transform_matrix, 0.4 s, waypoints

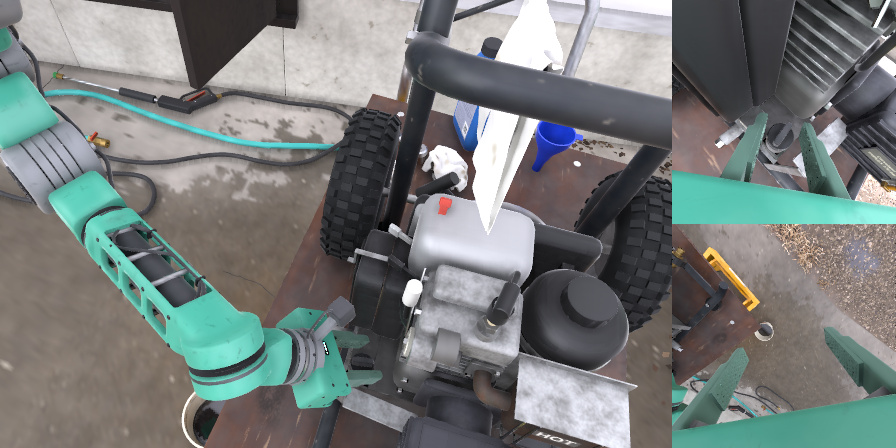R 475 -35 921, 0 0 -100, 0 -100 0, 104. L 525 353 757, 39 63 -67, 85 -53 0, 42. Base. Camera 625 111 1447, -34 46 -82, 76 65 5
right matrix: 1.000 0.000 0.001 0.475 0.000 -1.000 0.000 -0.035 0.001 0.000 -1.000 0.921; gripper: 0.104
left matrix: 0.353 0.850 0.391 0.525 0.570 -0.527 0.631 0.353 0.742 0.000 -0.670 0.757; gripper: 0.042
base: 0.000 0.000 0.000

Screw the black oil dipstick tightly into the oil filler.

right matrix: 1.000 0.000 0.000 0.475 0.000 -1.000 0.000 -0.035 0.000 0.000 -1.000 0.921
left matrix: -0.047 0.998 -0.046 0.519 0.668 0.066 0.741 0.355 0.743 0.004 -0.670 0.757
